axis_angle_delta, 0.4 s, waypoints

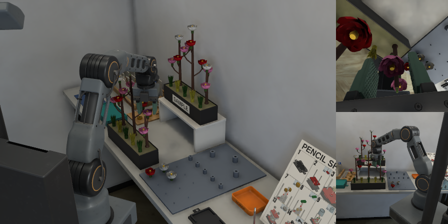R 550 30 1008, 0 0 -100, 27 -96 0, 48. Camera -777 -683 1816, 79 37 -48, 41 -91 -3

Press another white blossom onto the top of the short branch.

position: -1.6 -2.8 3.7; rotation: -0.01 0.03 -1.00 0.5
